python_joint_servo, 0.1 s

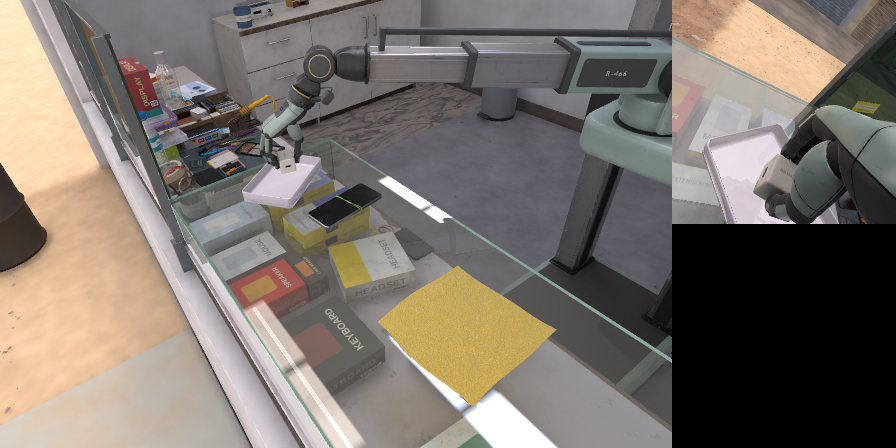R joints 32 96 189 189 10 -61 -16, 819 -423 74, 0 1 -100, 95 -31 -1, 31, tips 15 24 124, 21 69 125, 4 69 125, -12 70 122. Torso joints 605. Camera 1183 425 591, -39 -68 -62, -83 55 -9
arm.servo_j([0.550, 1.677, 0.189, 0.189, 0.167, -1.057, -0.274])
arm.gripper.move(0.031)
arm.move_thumb(0.015, 0.024, 0.124)
arm.move_index(0.021, 0.069, 0.125)
arm.move_middle(0.004, 0.069, 0.125)
arm.move_ring(-0.012, 0.070, 0.122)
torso.move(0.605)

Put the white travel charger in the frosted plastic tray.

arm.servo_j([0.558, 1.629, 0.192, 0.192, 0.140, -0.996, -0.238])
arm.gripper.move(0.016)
arm.move_thumb(0.015, 0.048, 0.117)
arm.move_index(0.020, 0.054, 0.121)
arm.move_middle(0.004, 0.062, 0.123)
arm.move_ring(-0.012, 0.067, 0.121)
